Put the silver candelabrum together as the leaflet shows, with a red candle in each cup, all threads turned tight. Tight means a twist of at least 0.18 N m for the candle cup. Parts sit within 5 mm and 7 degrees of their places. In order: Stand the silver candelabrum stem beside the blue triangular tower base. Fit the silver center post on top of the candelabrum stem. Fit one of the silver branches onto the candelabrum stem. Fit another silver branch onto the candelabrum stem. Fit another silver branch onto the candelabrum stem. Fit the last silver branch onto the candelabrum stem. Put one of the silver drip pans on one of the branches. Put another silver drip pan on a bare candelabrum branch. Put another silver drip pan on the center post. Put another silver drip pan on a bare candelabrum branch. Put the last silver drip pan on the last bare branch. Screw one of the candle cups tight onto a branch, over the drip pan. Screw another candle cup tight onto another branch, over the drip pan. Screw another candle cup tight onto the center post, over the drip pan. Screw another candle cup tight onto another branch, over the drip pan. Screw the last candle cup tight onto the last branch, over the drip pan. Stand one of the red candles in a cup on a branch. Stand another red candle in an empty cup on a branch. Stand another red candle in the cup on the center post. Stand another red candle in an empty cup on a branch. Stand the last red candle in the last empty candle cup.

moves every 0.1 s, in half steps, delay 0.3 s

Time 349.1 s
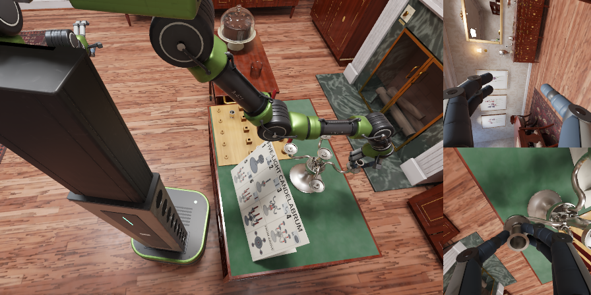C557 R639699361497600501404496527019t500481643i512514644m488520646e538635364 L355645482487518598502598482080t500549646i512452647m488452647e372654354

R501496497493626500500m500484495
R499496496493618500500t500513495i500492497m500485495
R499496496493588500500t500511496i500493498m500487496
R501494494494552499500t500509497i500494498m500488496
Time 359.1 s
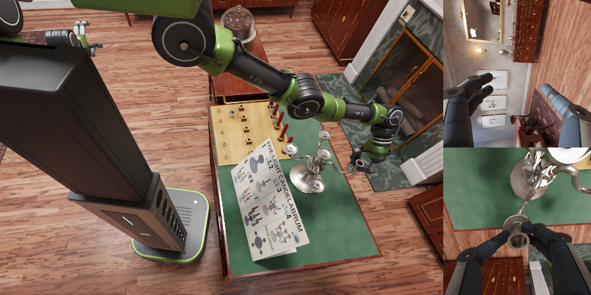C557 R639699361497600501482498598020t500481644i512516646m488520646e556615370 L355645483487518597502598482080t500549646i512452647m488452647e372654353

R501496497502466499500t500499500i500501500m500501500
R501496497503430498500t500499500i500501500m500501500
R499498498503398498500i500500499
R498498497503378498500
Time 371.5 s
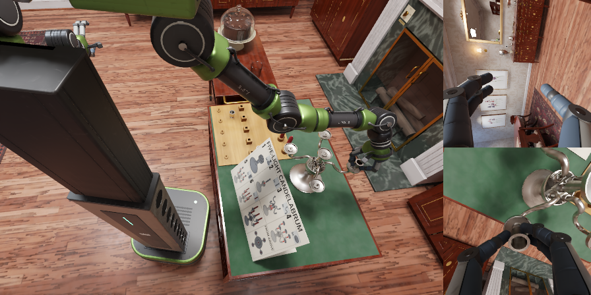C557 R639699361496600503448496585019t500482644i512513645m488521646e547626368 L355645483487518598502598482080t500549646i512452647m488452647e372654354

R502494496499478498500t500498500i500501500m500501500
R501496497502430499500
R501496497503398498500
R499496498503380498500
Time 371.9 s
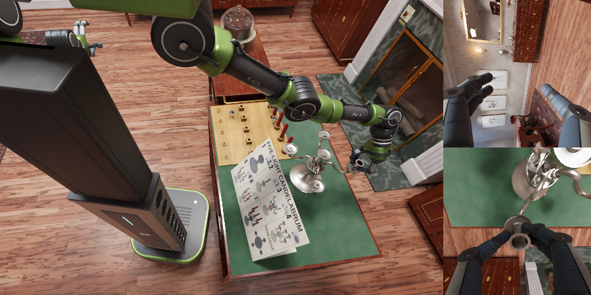C557 R639699361497600501472498596022t500480644i512516646m488523647e553619369 L355645483487518597502598482080t500549646i512452647m488452647e372654353

R499496498502370496500m500499500
R497496499502368496500t500498501i500501501
R498496497501396494500t500502500i500498500m500496499
R499496496501444494500t500513496i500490497m500489497
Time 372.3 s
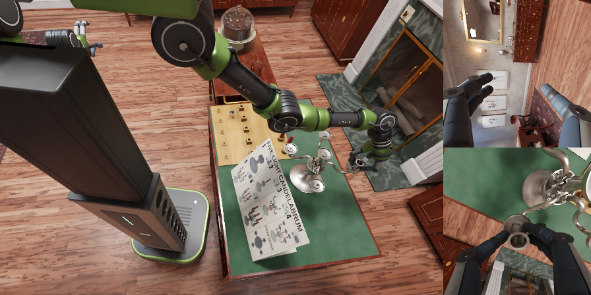C557 R639699362495600502421495561024t500479644i512517646m488523647e542631366 L355645483487518597502598482080t500549646i512452647m488452647e372654354

R498498497501508497500t500522491i500483493m500483494
R498498497498568501500
R497498499497606502500t500514495i500488496m500488496
R499498498496626501500t500511496i500492497m500490497
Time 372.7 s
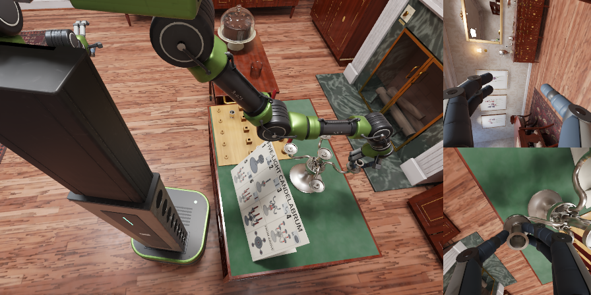C557 R639699361497600501403497526020t500480644i512515646m488519646e538635364 L355645482487518598502598482080t500549646i512452647m488452647e372654354

R499496498494628499500t500512496i500491497m500489497
R499496496493620500500
R499496496493606500500t500509497i500493497m500491497
Rt500503499i500497499m500497499
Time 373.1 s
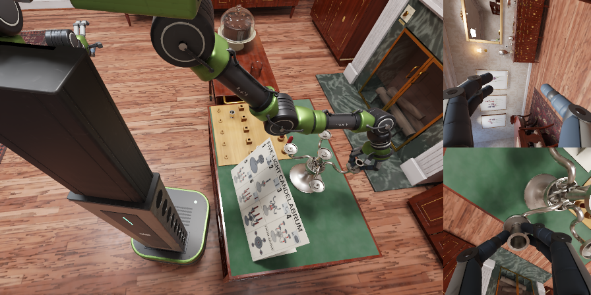C557 R639699361496600503437496578020t500481644i512515646m488520646e545629367 L355645483487518598502598482080t500549646i512452647m488452647e372654354

R499494496497524499500t500499500i500501500m500501500
R499494496500468500500t500498500m500501500
R501496497502424499500
R498496497503392498500
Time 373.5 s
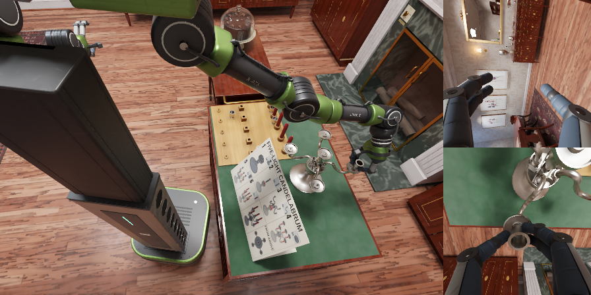C557 R639699361497600501476498597022t500480644i512517646m488521646e554618370 L355645483487518597502598482080t500549646i512452647m488452647e372654353

R498496497503376498500
R496496498502368496500m500499500
R499496498502370496500t500497501i500501500m500498500
R501498497501406494500t500505499i500495498m500495498
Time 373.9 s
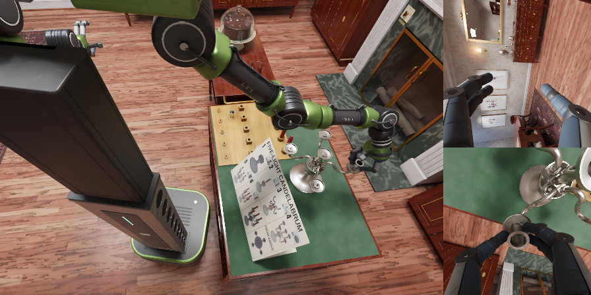C557 R639699361496600502431495573025t500478644i512518646m488522646e544630367 L355645483487518597502598482080t500549646i512452647m488452647e372654354

R501496497501456494500t500516495i500487496m500488496
R498498497499522498500t500525489i500480492m500481493
R498498497498576501500t500521491i500482493
R498498497498612501500t500519492i500484494m500483494
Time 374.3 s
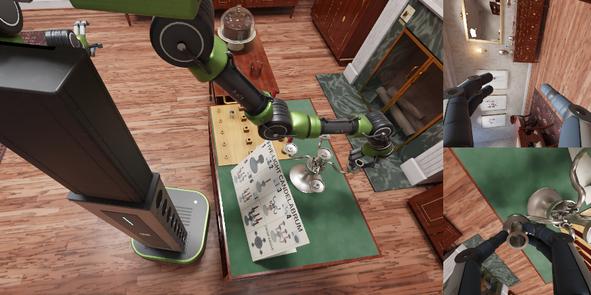C557 R639699361497600501403497524021t500479644i512516645m488519645e538635364 L355645483487518598502598482080t500549646i512452647m488452647e372654354

R498498497496628501500t500516494i500487495m500485495
R498496497494626499500t500515495i500488496m500486496
R499496496493616500500t500514495i500489496m500487496
R499496496493598500500t500509497i500492497m500491497
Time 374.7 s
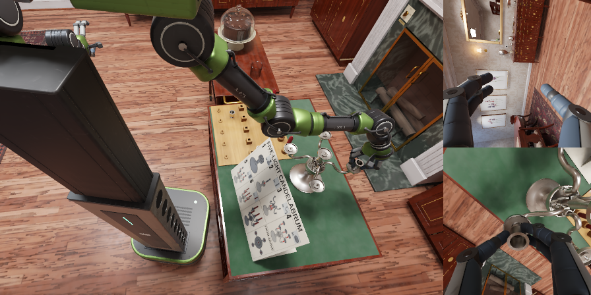C557 R639699361496600502427495568019t500481644i512514645m488519646e543631366 L355645483487518598502598482080t500549646i512452647m488452647e372654354

Rt500503499i500497499m500497499
R499496496497516499500t500499500i500500499m500501500
R499496496500462500500t500498500
R501496497502420499500t500499500i500499500
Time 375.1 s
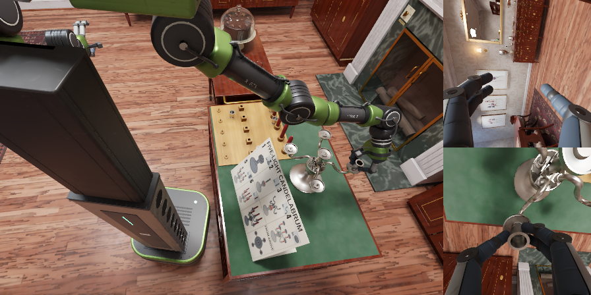C557 R639699361497600502475498597021t500481644i512516646m488520646e554618369 L355646483487518598502598482080t500549646i512452647m488452647e372654353

R498498497503390498500
R498496497503376498500
R496498498502368496500i500496499
R499496498504372495500t500499501i500498499m500498500
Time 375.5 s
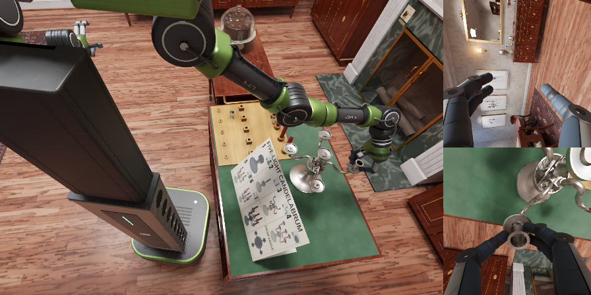C557 R639699361496600502444496583024t500479644i512519647m488521646e547627368 L355645483487518597502598482080t500549646i512452647m488452647e372654353

R501496497501410494500t500510497i500491497m500491497
R501496497499462496500t500520492i500485494m500484494
R498498497499528498500t500521491i500484494m500483494
R498498497498580501500t500513495i500490496m500488496
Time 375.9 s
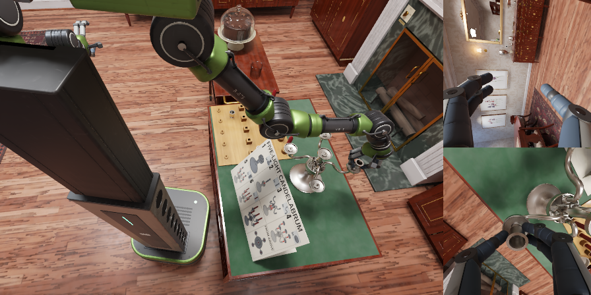C557 R639699361496600501404496528022t500479644i512515646m488519646e538635364 L355645483487518598502598482080t500549646i512452647m488452647e372654354

R499498498498614501500t500510497i500492497m500489497
R499496498496628501500
R498496497493624500500t500512496
R499496496493616500500i500492497m500487496
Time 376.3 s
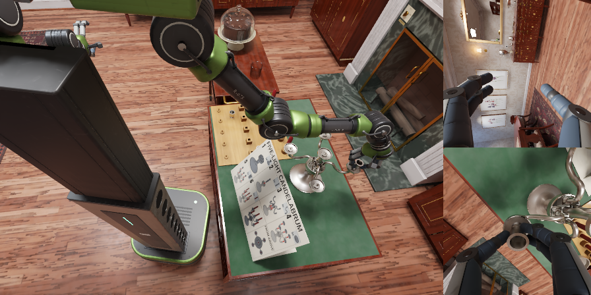C557 R639699361496600502417495555019t500480643i512513645m488519646e541633365 L355645483487518598502598482080t500549646i512452647m488452647e372654354

R501496494493598500500t500510497i500493498m500488496
R501494494494566499500t500509497i500495498
R502494496i500494498m500486495
Rt500507498i500496499m500486496
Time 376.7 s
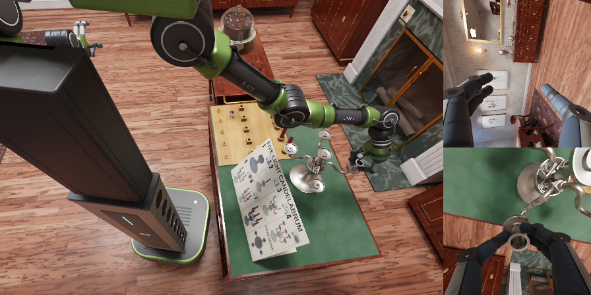C557 R638699361496600502467497594019t500481643i512512645m488521646e552621369 L355646483487518598502598482080t500549646i512452647m488452647e372654353

Rt500506499i500497500m500487497
R505494497499504498500t500505499i500498500m500489497
Rt500504499i500499500m500490497
Rt500501500i500501500m500491498
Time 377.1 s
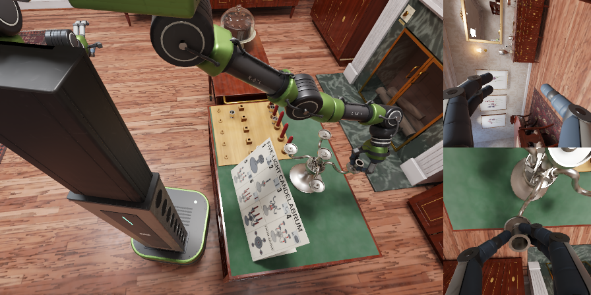C557 R638699361496600501481498598017t500482644i512511645m488522647e555616370 L355646483487518597502598482080t500549646i512452647m488452647e371654353

Rt500499500i500502500m500493498
R505496497500496500500t500501500i500501500m500497499
R505496497502486499500t500501500i500499500m500500499
R505496497502454499500t500499500i500501500m500501500
R506496498503418498500t500497500i500502500m500502500
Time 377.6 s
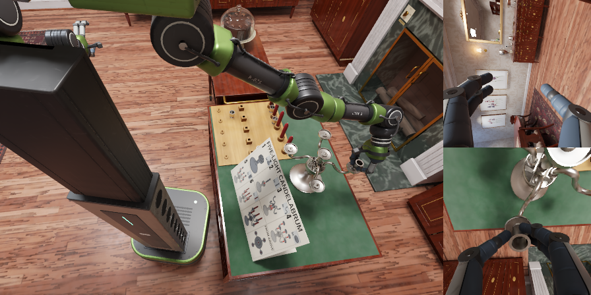C557 R638699361496600501482498598019t500481644i512512645m488523647e555616370 L355646483487518597502598482080t500549646i512452647m488452647e372654354

R504496499503388498500t500496500i500503500m500503500
R502496499504374495500t500497500
R501496497501396494500t500499500m500499500
R499496496501438494500i500500499
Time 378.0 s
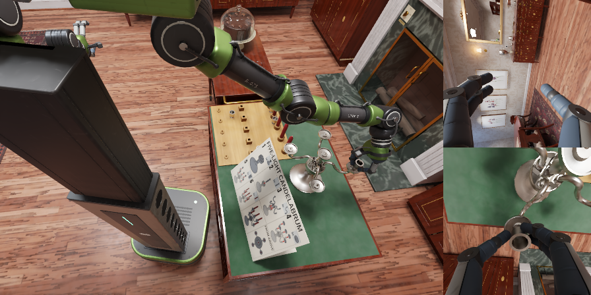C557 R639699361496600502454496589023t500480644i512515646m488525647e547626368 L355645483487518598502598482080t500549646i512452647m488452647e372654354

Ri500499499
R498498497
R499498498500498500500i500498499
hold
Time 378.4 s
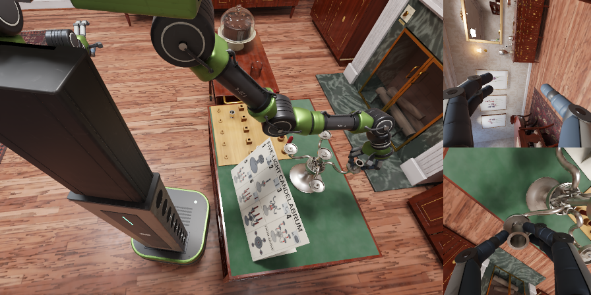C557 R639699361497600501415497553027t500478644i512518646m488525647e540633365 L355645483487518597502598482080t500549646i512452647m488452647e372654354

Ri500498499
R498498501t500498501i500502501m500499500
R501498504497500502500t500502500i500499500m500495499
R502500506495502503500t500509497i500494498m500491497
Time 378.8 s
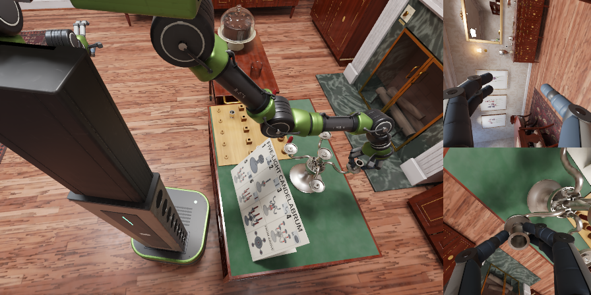C557 R639699361497600501414497551026t500478644i512517645m488525647e540633365 L355645483487518598502598482080t500549646i512452647m488452647e372654354

Rt500517493i500487495m500485495
Rt500523489i500481492m500481492
R499498503t500521491
R499496503499508498500t500521491i500481493m500481493
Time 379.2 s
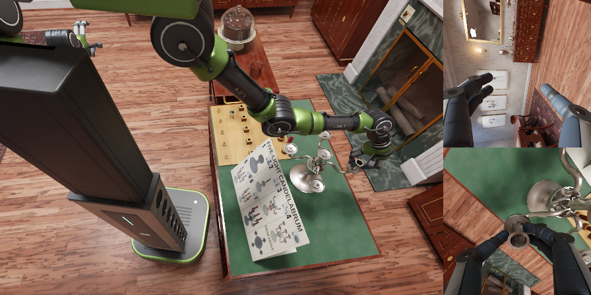C557 R639699361495600499415497552021t500481644i512517645m488521646e541632366 L355645483487518598502598482080t500549646i512452647m488452647e372654354

R499496503497532499500
R498498501496558498500
R498498501496576498500
R501498502496578498500
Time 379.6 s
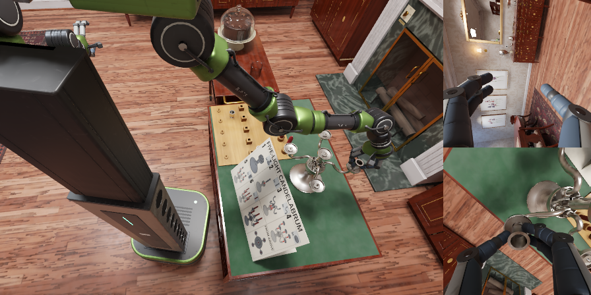C557 R639699361495600498416497554019t500482643i512515645m488520645e542631367 L355645482487518598502598482080t500549646i512452647m488452647e372654354

R501496502496556498500
R501496502
hold
hold
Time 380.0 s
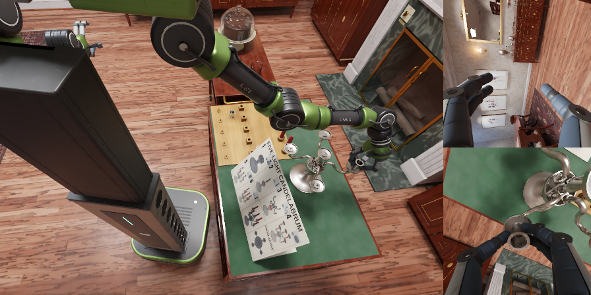C557 R639699361494600498442498582019t500482643i512515645m488520645e549625369 L355645482487518598502598482080t500549646i512452647m488452647e372654353

hold
Rt500519492i500485494m500483494
Rt500509497i500493498m500492498
Rt500499500i500501500m500501500
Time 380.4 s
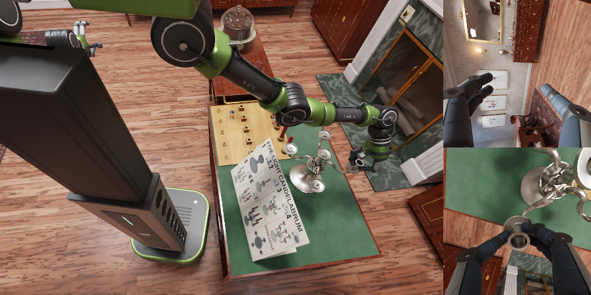C557 R639699361494600498449499586019t500482643i512514645m488520645e549624369 L355645482487518598502598482080t500549646i512452647m488452647e372654353

Rt500498500i500502500m500501500
Rt500497500i500503500m500502500
Rt500497500i500503500m500503500
Rt500493501i500509500m500506500
Ri500511500
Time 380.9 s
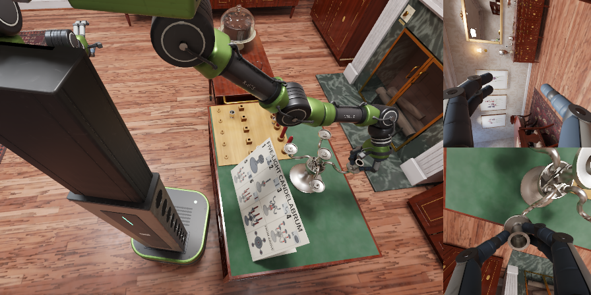C557 R639699362495600498449499586024t500479644i512518646m488522646e550623370 L355645483487518598502598482080t500549646i512452647m488452647e372654353

Rt500495501
Rt500497501i500504501m500502501
Ri500500501
hold
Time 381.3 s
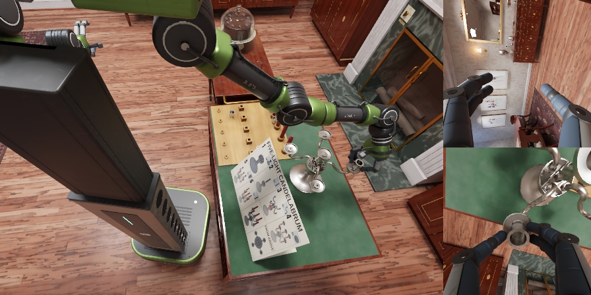C557 R640699362495600498449499586037t500473644i512527646m488527646e550623370 L355645483487518597502598482080t500549646i512452647m488452647e372654354

Ri500499500
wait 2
R497498499502492499500i500499500m500499500
R497498499502478499500t500506499i500495499m500495499
R497498499503442501500t500503500i500496500m500496500
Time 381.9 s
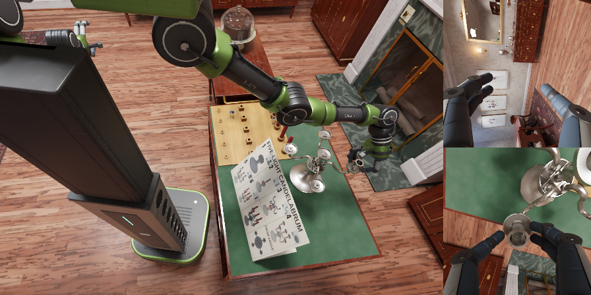C557 R640699362495600498450499586041t500471645i512528647m488529647e550623370 L355645483487518598502598482080t500549646i512452647m488452647e372654354

R497498499504412502500t500506499i500495499m500494499
R498496497503422501500t500515495i500487496m500487496
R499496496t500503499i500497499m500497499
Rt500496502i500503501m500503501
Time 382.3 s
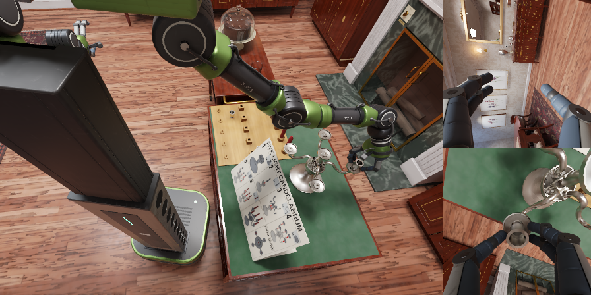C557 R640699362495600498429497570033t500475645i512524646m488524646e545629368 L355645483487518597502598482080t500549646i512452647m488452647e372654354

R499496498502494499500t500494503i500505502m500506502
R497498499m500504501
Rt500499500i500501500
hold
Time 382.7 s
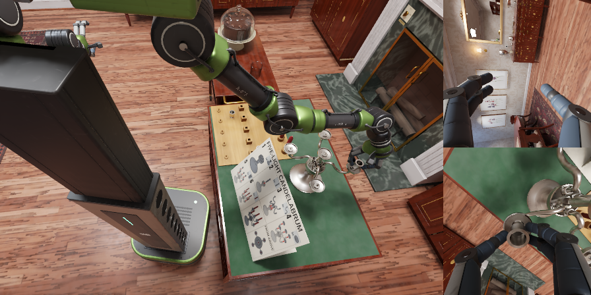C557 R640699362495600498416497554030t500476645i512523646m488523646e542631367 L355645483487518598502598482080t500549646i512452647m488452647e372654354

Rt500504499i500498500m500498500
R498498497502502499500t500512496i500492498m500492498
R498498497502504499500t500505500i500496500m500495500
Rt500498501i500496500m500496500
Rt500499501i500500501m500501501
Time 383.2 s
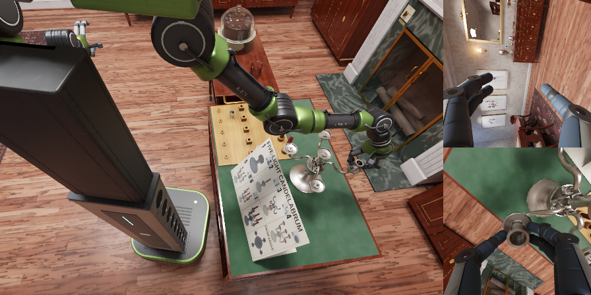C557 R640699362495600498416497554026t500479644i512522646m488522646e542632367 L355645483487518598502598482080t500549646i512452647m488452647e372654354

Rt500510496i500493498m500494498
Rt500520492i500485495m500486495
Rt500517493i500486495m500487495
R496498498500514500500t500517494i500485495m500487496
R496496498498538501500
